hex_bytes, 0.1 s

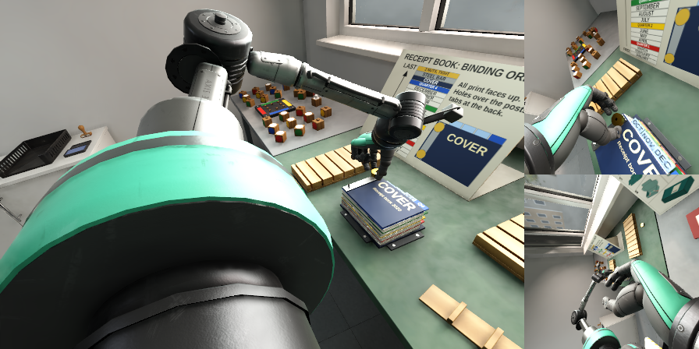R 360 112 -102, -55 -25 80, 56 60 57, 19, tips 15 30 124, 24 64 125, 6 64 125, -10 40 66, -22 39 59. L 213 406 492, 0 100 0, 12 0 -99, 28, tips 14 -23 124, 24 -66 126, 6 -66 126, -10 -40 66, -22 -40 59. Base. Head 73 34. Camera 1249, -11 60 79, 98 18 0

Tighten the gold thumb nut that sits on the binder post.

800800800800800800CD6800800800800800800800800800800800800800800800800800800800800800C4980879E7EE7FA8157F48008187F4800800800800800800800800800800800
